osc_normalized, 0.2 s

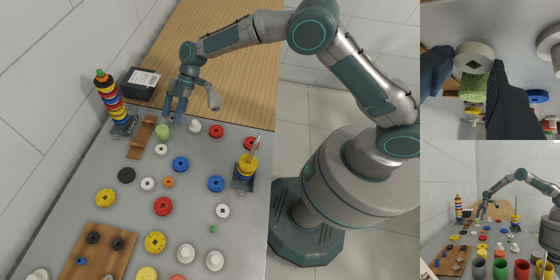R 713 153 35, 3 58 -81, -98 19 10, 40. Camera 384 591 714, 21 -51 -83, -90 -44 4

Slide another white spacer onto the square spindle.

[-0.125, 0.017, 0.179, -0.022, 0.020, 0.089, 0.42]
